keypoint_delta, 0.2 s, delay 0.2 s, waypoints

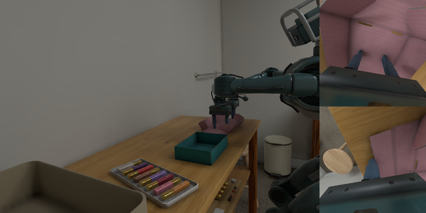R 463 321 1364, 0 100 0, -59 0 -81, 0. L 321 319 1157, 0 100 1, -83 0 56, 56. Base. Camera 1113, -1 15 99, 100 7 0

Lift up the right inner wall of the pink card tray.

R495481494501500504497500496 L500513499500501496500499495 B500500500
